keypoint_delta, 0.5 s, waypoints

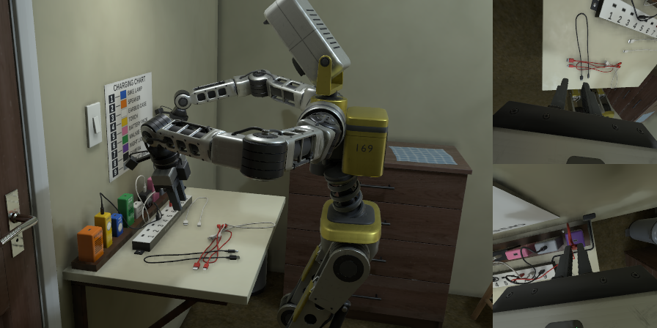R -271 519 1826, -24 97 5, 20 0 98, 11. L -154 460 1176, 18 93 31, 20 -34 92, 26. Base. Camera 672, 1 29 96, 100 -3 0

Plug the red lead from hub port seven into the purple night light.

R494506498493497517489496496 B500500500
